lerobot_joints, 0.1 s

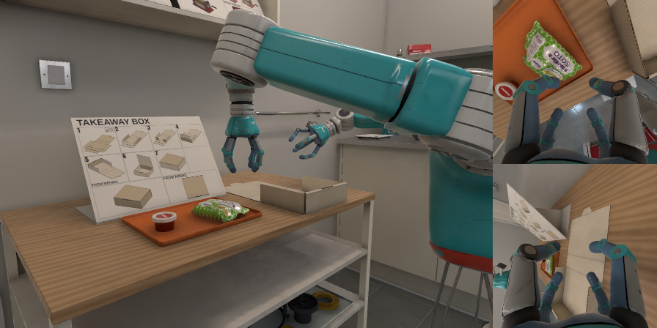R joints 86 46 -75 56 140 -41 144, 709 -137 147, 44 76 -49, -53 -22 -82, 60, tips 0 -37 123, 36 0 123, 0 36 123, -37 0 123. L joints 106 58 -92 82 -69 84 -33, 544 255 142, 1 -1 -100, 26 -97 1, 60, tips 0 36 123, 37 0 123, 0 -37 123, -36 0 123. Torso joints 331. Base. Camera -84 758 275, 76 -63 -16, -64 -77 0
{"right_j1.pos": 85.7, "right_j2.pos": 46.1, "right_j3.pos": -75.1, "right_j4.pos": 55.6, "right_j5.pos": 140.2, "right_j6.pos": -40.8, "right_j7.pos": 143.8, "right_grip.pos": 47, "right_thumb_x.pos": 0.0, "right_thumb_y.pos": -36.7, "right_thumb_z.pos": 122.9, "right_index_x.pos": 36.3, "right_index_y.pos": 0.0, "right_index_z.pos": 122.9, "right_middle_x.pos": 0.0, "right_middle_y.pos": 36.3, "right_middle_z.pos": 123.0, "right_ring_x.pos": -36.7, "right_ring_y.pos": 0.0, "right_ring_z.pos": 123.4, "left_j1.pos": 105.8, "left_j2.pos": 58.3, "left_j3.pos": -92.2, "left_j4.pos": 81.5, "left_j5.pos": -69.3, "left_j6.pos": 84.3, "left_j7.pos": -32.8, "left_grip.pos": 48, "left_thumb_x.pos": 0.0, "left_thumb_y.pos": 36.5, "left_thumb_z.pos": 123.3, "left_index_x.pos": 37.1, "left_index_y.pos": 0.0, "left_index_z.pos": 123.0, "left_middle_x.pos": 0.0, "left_middle_y.pos": -36.9, "left_middle_z.pos": 123.0, "left_ring_x.pos": -36.3, "left_ring_y.pos": 0.0, "left_ring_z.pos": 123.3, "t1.pos": 331.0, "forward.pos": 0.0, "left.pos": 0.0, "turn_left.pos": 0.0}

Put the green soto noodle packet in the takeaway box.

{"right_j1.pos": 85.7, "right_j2.pos": 46.2, "right_j3.pos": -75.1, "right_j4.pos": 55.9, "right_j5.pos": 140.1, "right_j6.pos": -40.7, "right_j7.pos": 143.9, "right_grip.pos": 48, "right_thumb_x.pos": 0.0, "right_thumb_y.pos": -36.2, "right_thumb_z.pos": 123.3, "right_index_x.pos": 36.3, "right_index_y.pos": 0.0, "right_index_z.pos": 123.2, "right_middle_x.pos": 0.0, "right_middle_y.pos": 37.1, "right_middle_z.pos": 123.6, "right_ring_x.pos": -37.0, "right_ring_y.pos": 0.0, "right_ring_z.pos": 123.4, "left_j1.pos": 105.9, "left_j2.pos": 58.4, "left_j3.pos": -92.2, "left_j4.pos": 81.7, "left_j5.pos": -69.3, "left_j6.pos": 84.3, "left_j7.pos": -32.7, "left_grip.pos": 48, "left_thumb_x.pos": 0.0, "left_thumb_y.pos": 37.0, "left_thumb_z.pos": 123.8, "left_index_x.pos": 36.7, "left_index_y.pos": 0.0, "left_index_z.pos": 122.9, "left_middle_x.pos": 0.0, "left_middle_y.pos": -37.2, "left_middle_z.pos": 122.9, "left_ring_x.pos": -37.3, "left_ring_y.pos": 0.0, "left_ring_z.pos": 122.6, "t1.pos": 331.0, "forward.pos": 50.9, "left.pos": 0.0, "turn_left.pos": 0.0}
